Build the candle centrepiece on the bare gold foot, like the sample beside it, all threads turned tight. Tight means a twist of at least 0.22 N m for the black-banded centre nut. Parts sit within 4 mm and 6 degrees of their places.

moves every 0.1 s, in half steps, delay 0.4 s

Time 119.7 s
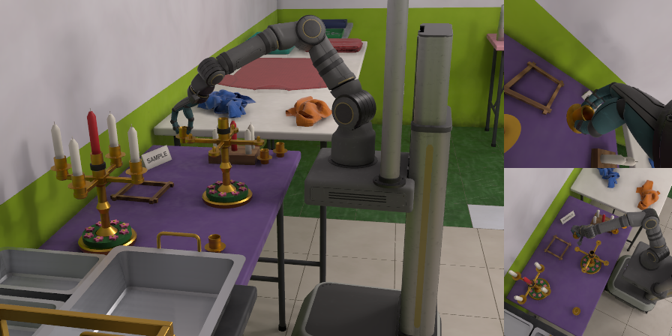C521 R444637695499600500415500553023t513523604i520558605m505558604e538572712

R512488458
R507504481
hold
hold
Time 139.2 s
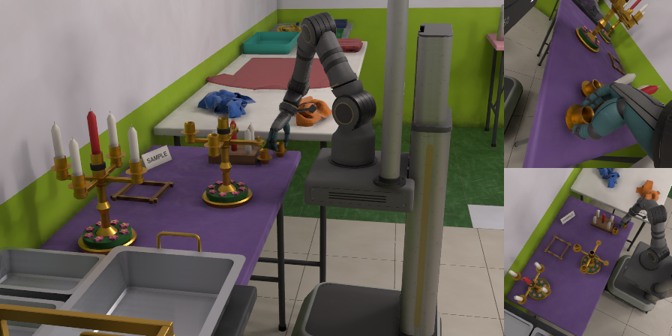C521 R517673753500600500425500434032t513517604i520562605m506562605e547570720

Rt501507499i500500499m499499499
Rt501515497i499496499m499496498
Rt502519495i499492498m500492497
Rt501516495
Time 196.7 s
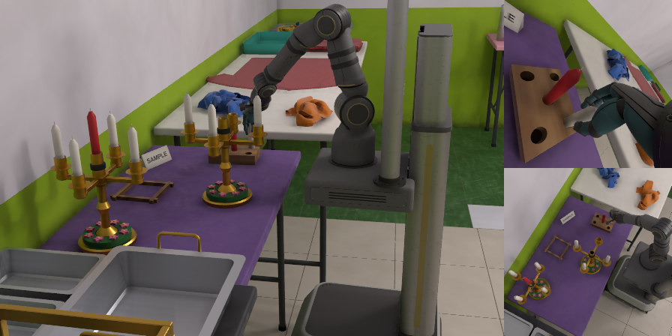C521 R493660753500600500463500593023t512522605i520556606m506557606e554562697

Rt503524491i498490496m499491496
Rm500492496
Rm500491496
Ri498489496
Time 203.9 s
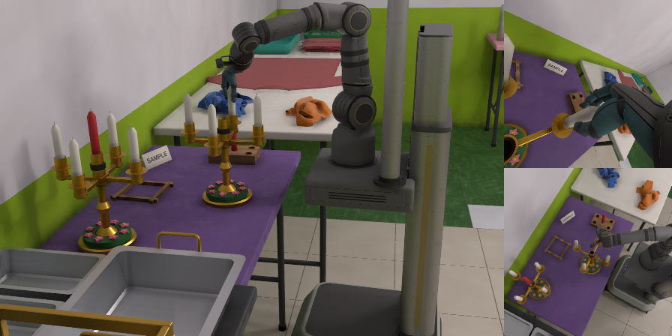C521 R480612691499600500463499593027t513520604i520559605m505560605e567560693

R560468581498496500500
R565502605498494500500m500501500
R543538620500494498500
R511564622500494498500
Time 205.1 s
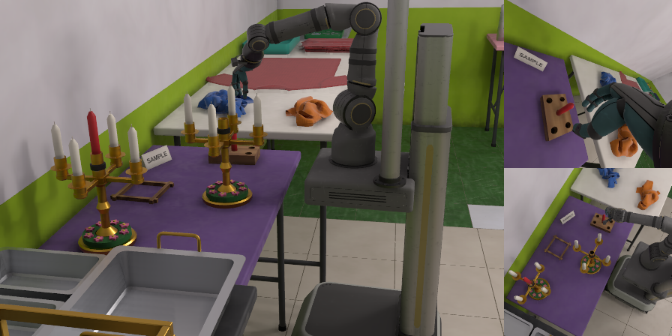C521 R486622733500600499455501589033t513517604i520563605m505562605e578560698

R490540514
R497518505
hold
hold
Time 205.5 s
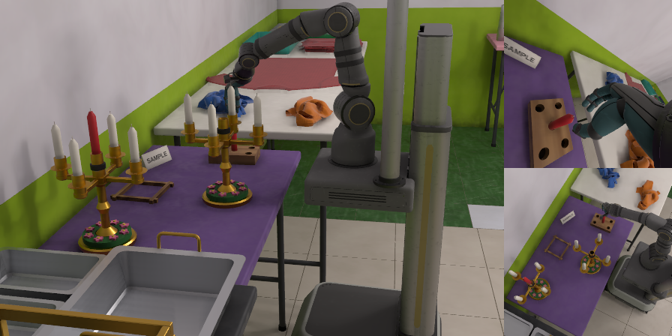C521 R479638747500600500453500588033t513517604i520563605m505562605e561561696

hold
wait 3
R498518501t500501500i500498500m500499500
R498536501t500503500
R500552502t501510499i499495499m500495499
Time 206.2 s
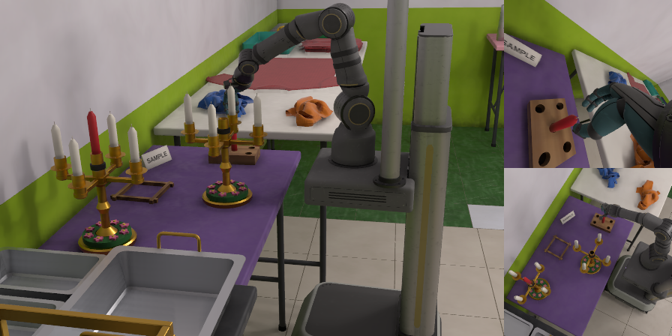C521 R478641748500600500452500588033t513517604i520563605m505562605e557561696

R500556500t500502500i500498500m500499500
R500552500t501509498i500495499m500495499
R500542500t500496501i500501501m500501501
R500526502
Rt499494501
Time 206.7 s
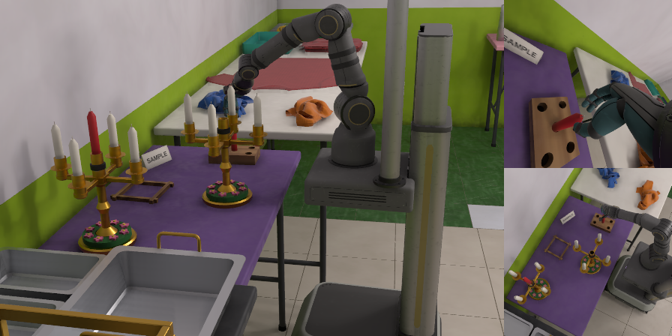C521 R478647748500600500452500588028t513520604i520560605m505561605e554562695

Ri500501500m500501500
Rt500503500i500496500m500497500
Rt500509500i500493500m500491500
Rt500510500m500489500
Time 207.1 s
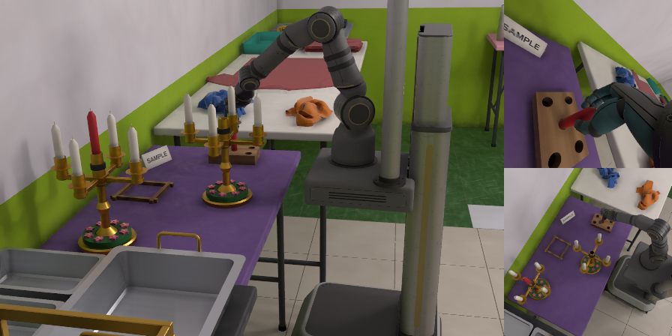C521 R478655748500600499452500588025t513521604i520559606m505559605e549563695

Rt500504500i500493500m500494500
Rt500502499i500497499m500498499
Rt501511496i499494498m500495497
Rt502520493i499492497m499492496
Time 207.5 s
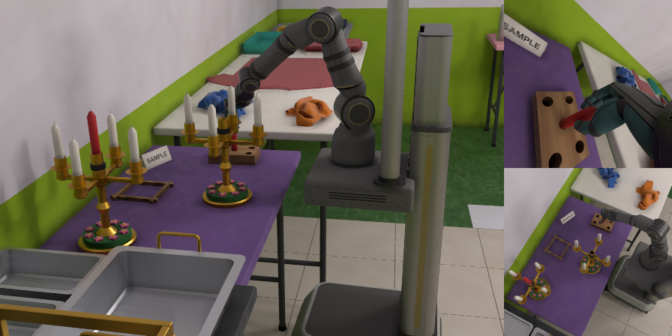C521 R478655749500600499452500588019t513524605i520555606m505555606e549564695

Rt501516495i499494498m499493497
Ri499493498m500492497
hold
hold
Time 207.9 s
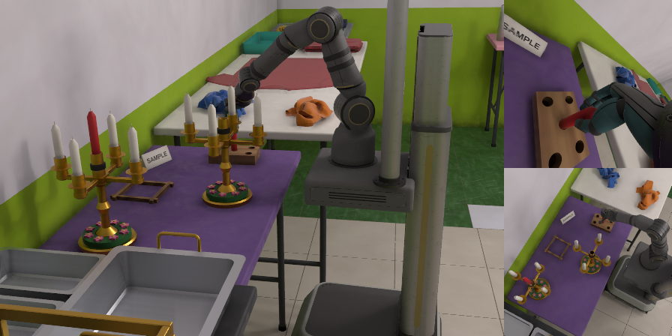C521 R478655749500600500452500588015t513525604i520552605m506553605e549564695

R500476500
R499450498
R490420481
R479404460
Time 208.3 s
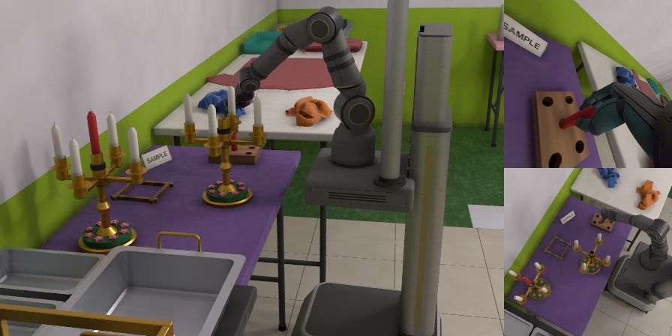C521 R478655749500600500452500588014t513526604i520552605m506553605e549564695

R467398434
R457400415t501516494i499492497m499491496
R454404404t502519494i499491497m499490496
R453406400t502520492i498490496m499489495
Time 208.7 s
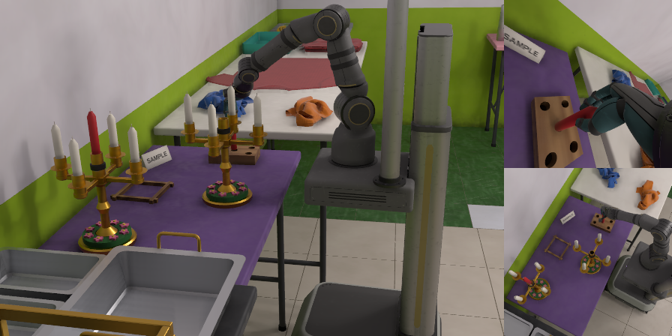C521 R477645746499600500452500588014t513526604i520552605m506553606e554562695

R457410397
R465412392
R476416387
R487418384500500500500
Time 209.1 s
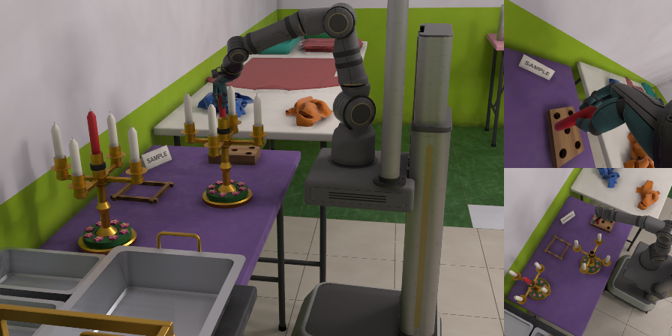C521 R469627731499600500452500588013t513526604i520551605m506553605e559561694

R501426379
R514434376
R529442373
R539448376
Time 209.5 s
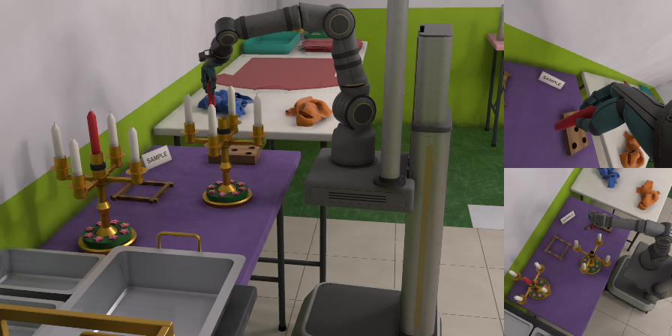C521 R463610710499600500452500588013t513527604i520552605m505553605e557561691

R543456383
R540464395
R529486423
R518508453
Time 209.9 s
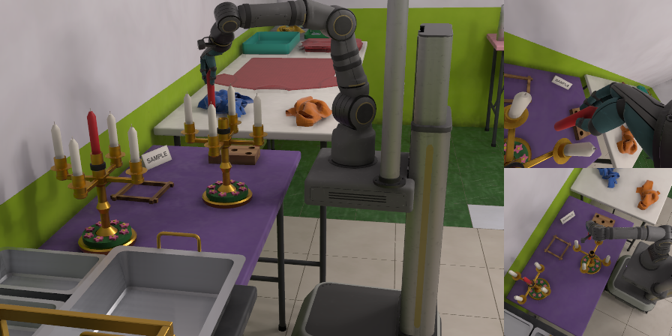C521 R467598687499600500452500588013t513527604i520552605m505553605e557561688

R507514479t501517495i499492498m499490496
Rt501513496i499493498m500492496
hold
hold
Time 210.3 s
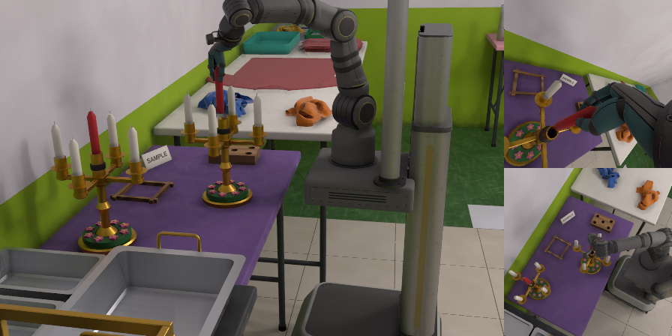C521 R474593668499600500452500588013t513527604i520552605m505553605e556562684

hold
hold
hold
R501502502
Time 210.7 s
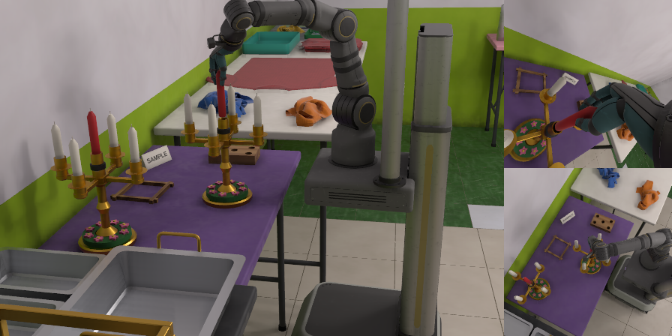C521 R474595666500600500452500588014t513526604i520552605m506553605e556562684

R503506503501502502500
R503508503
R501510502
R501512504
R501512504
R500512502
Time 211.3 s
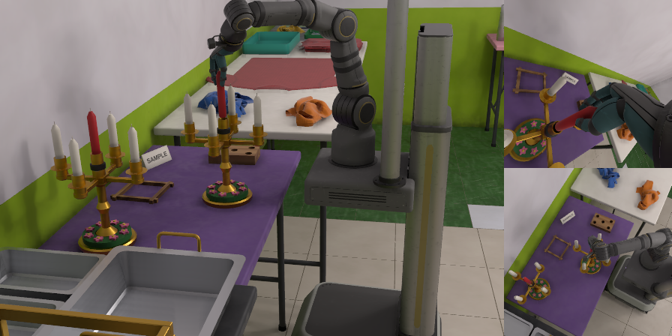C521 R474595667499600500452500588014t513526604i520552605m506553605e557562684

R500512502
R500512502
R500512502t501515495m499492497
R500514502t501518494i499492497m499491496
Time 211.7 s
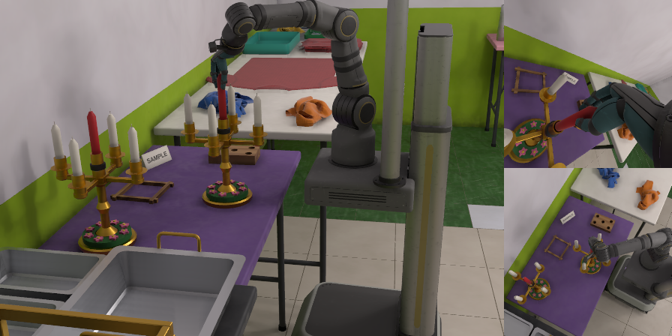C521 R475597667499600500453499588014t513526604i520552605m506553605e557562684

R500514502t502520493i498491497m499490496
R500514502m499489496
R500514502i498491497
R500516502
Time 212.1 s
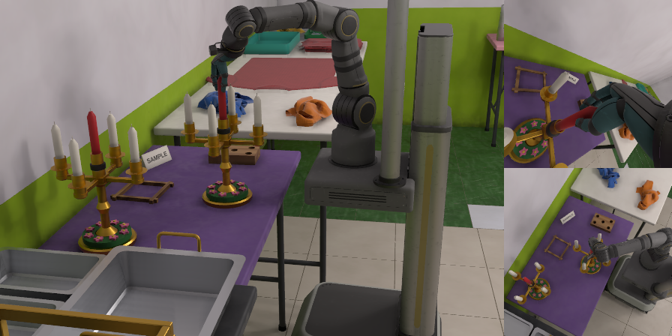C521 R475599667498600500453499588013t513526604i520551605m506553605e558562685

R500514502
R500514502
R500514502
R500514502
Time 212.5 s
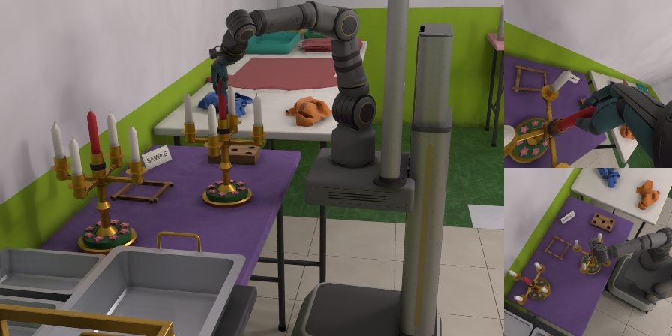C521 R475602667498600500453499588013t513526604i520552605m505552605e558562685

R500498502
R498498501
hold
hold
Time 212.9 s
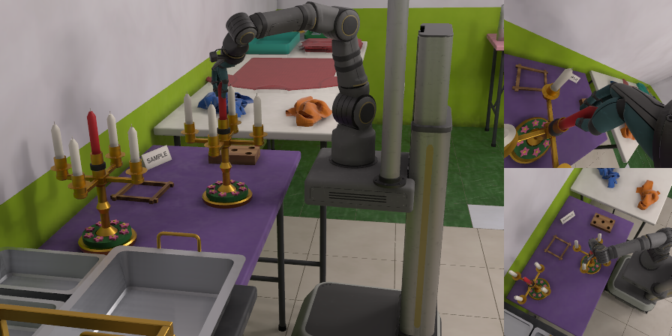C521 R475603667498600500453499588013t513526604i520551605m505552605e558561685

hold
Rt501520492
Rt500512496i499494498m500494497
Rt500502500i500499500m500499500
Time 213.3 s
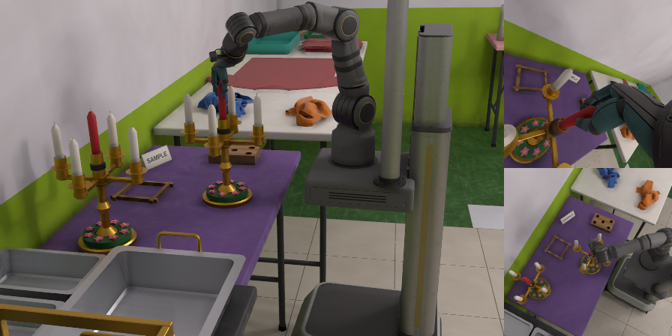C521 R475603667498600500453499588015t513525604i520552605m504553606e558562685

Rt500499500i500501500m500501500
Rt500499500i500502500m500501500
Rt500498500i500502500m500502500
Rt500498500i500503500m500503500
Rt500495500i500505500m500506500
hold
Rt500497500m501503500
hold
R500492502
R501474502
R501448502t500496500i500504500m500503500
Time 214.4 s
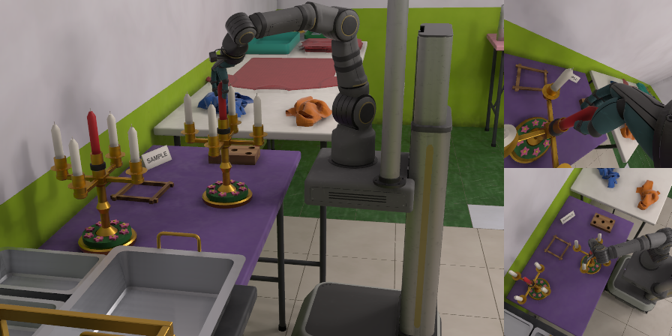C521 R475603667499600500453499588025t513520604i520558605m504559606e558562685

R504422501t500491500i500509500m500509500
R520416493i500509500
R558436475
R592464459
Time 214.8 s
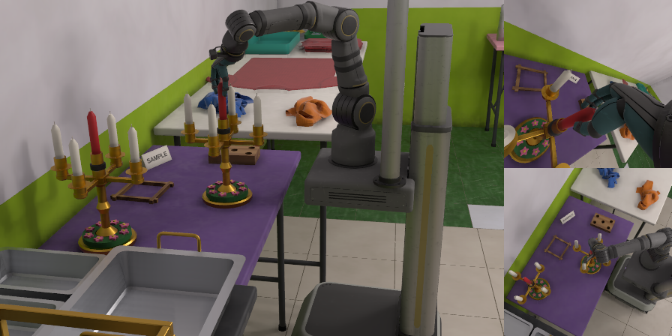C521 R475600667499600500453499588027t513519604i520559605m505560606e558562685

R613484450
R616492446500500500500
R616496446
R611500449
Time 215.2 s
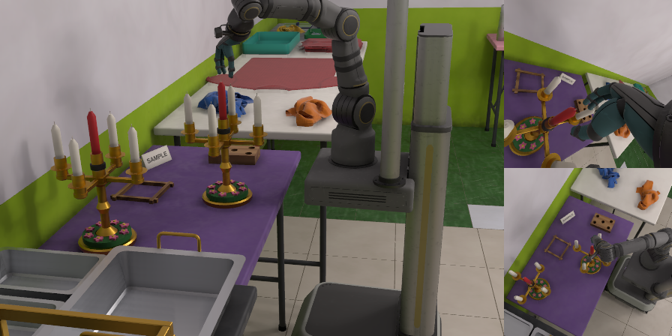C521 R481587664498600500453499588044t513511604i520568605m505568606e558562684

R602500455
R585500463
R562498472e526500494
R544500482e532502485
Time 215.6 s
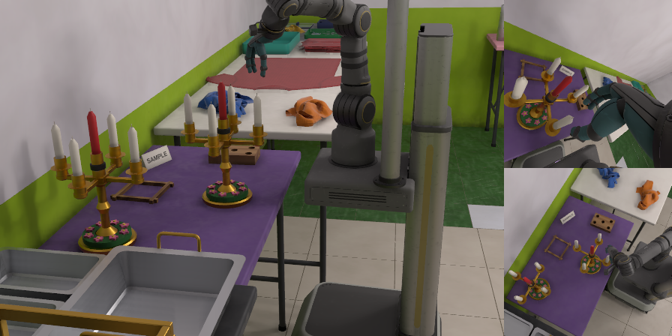C521 R503586653498600500453498588045t513511604i520568605m505568606e567560689

R525500490e527502484
hold
hold
R498500501
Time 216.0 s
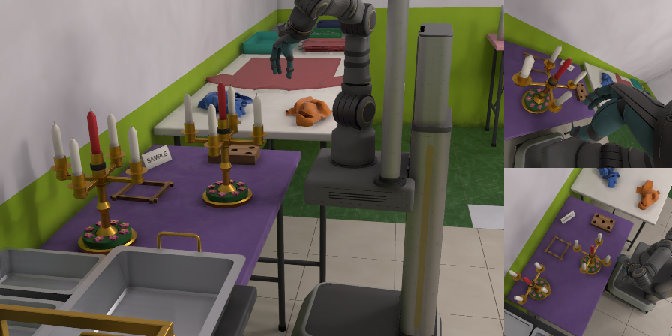C521 R518585647498600500453499588045t513511604i520568605m505568606e571560691

hold
hold
hold
hold
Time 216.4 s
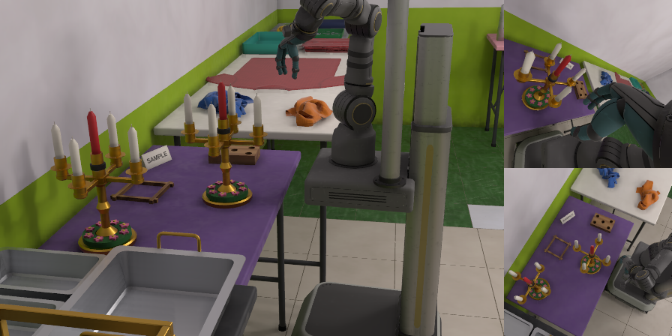C521 R520586646498600501453499588045t513511604i520568605m505568606e575560689

hold
hold
hold
hold
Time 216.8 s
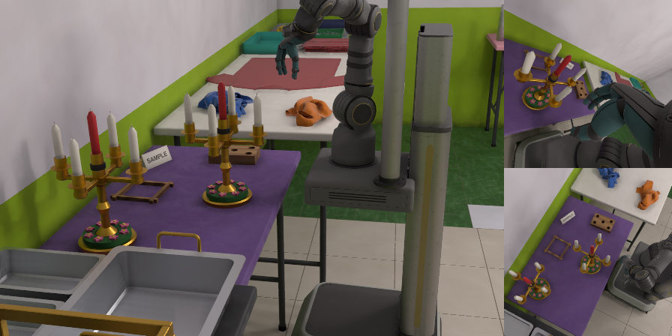C521 R520586645498600500453499588045t513511604i520568605m505568606e574560688

hold
hold
hold
hold
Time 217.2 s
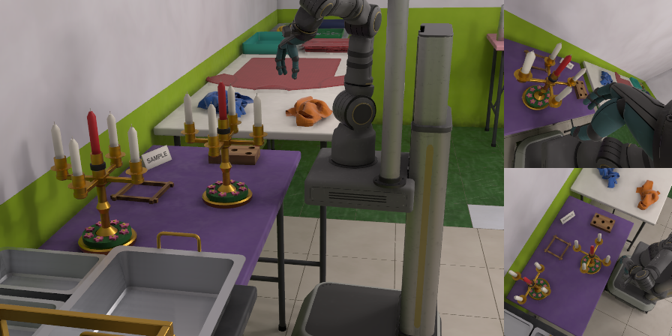C521 R520586645498600500453499588045t513511604i520568605m505568606e574560688

done
